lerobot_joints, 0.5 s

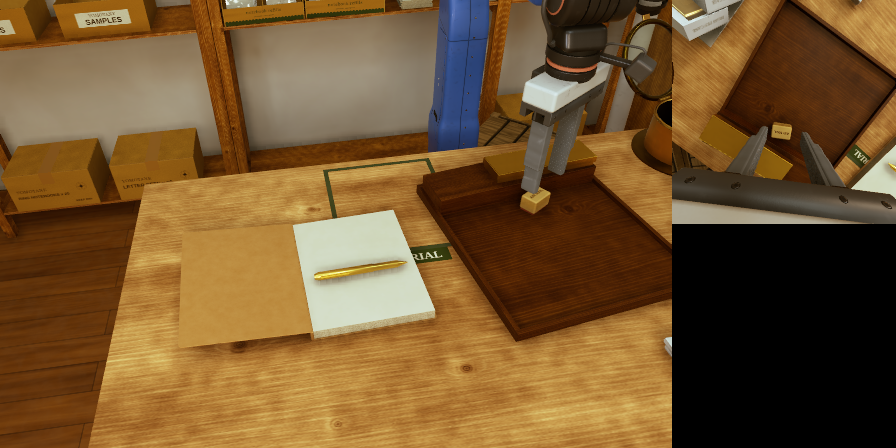R joints -43 -8 94 0 94 -35, 599 234 79, 0 0 -100, 98 -21 0, 58. Camera 1324 421 587, -58 -48 -65, -61 79 -4
{"j1.pos": -43.0, "j2.pos": -8.1, "j3.pos": 93.9, "j4.pos": -0.1, "j5.pos": 94.1, "j6.pos": -34.9, "grip.pos": 45}

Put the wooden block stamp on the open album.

{"j1.pos": -43.3, "j2.pos": -8.7, "j3.pos": 98.1, "j4.pos": 0.0, "j5.pos": 90.7, "j6.pos": -34.3, "grip.pos": 45}
